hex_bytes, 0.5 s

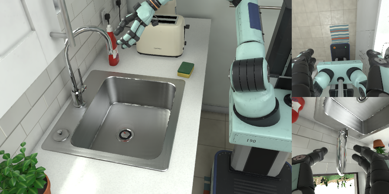R -128 522 973, -74 63 -22, 28 0 -96, 76, tips 0 -50 177, 15 48 178, -15 48 178. L 458 436 330, 0 100 0, -97 0 23, 152, tips 0 92 177, 15 -91 178, -15 -91 178. Camera 1711, -3 66 75, 100 4 0

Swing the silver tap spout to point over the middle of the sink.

7F38038B98008008008F48008368008007BB8008007BB800800800800800800800000800800800800800800800800800
